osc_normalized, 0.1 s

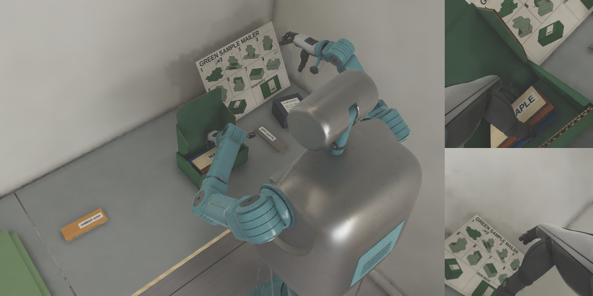R 524 -337 1183, 50 0 -87, 87 0 50, 96, tips 15 -12 123, 21 105 124, 4 107 125. L 538 -17 868, 0 0 -100, -100 1 0, 69, tips 15 -5 125, 21 -87 126, 4 -91 125. Base. Camera -342 675 2181, 51 -41 -75, -62 -78 1

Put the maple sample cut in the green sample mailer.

[0.003, 0.009, -0.006, 0.000, 0.000, 0.000, -1.00, 0.000, 0.000, 0.000, 0.000, 0.000, 0.000, 0.000, 0.000, 0.000, -0.006, 0.008, 0.078, 0.000, 0.000, 0.000, -0.44, 0.000, 0.000, 0.000, 0.000, 0.000, 0.000, 0.000, 0.009, 0.002, 0.000, 0.000, 0.000]
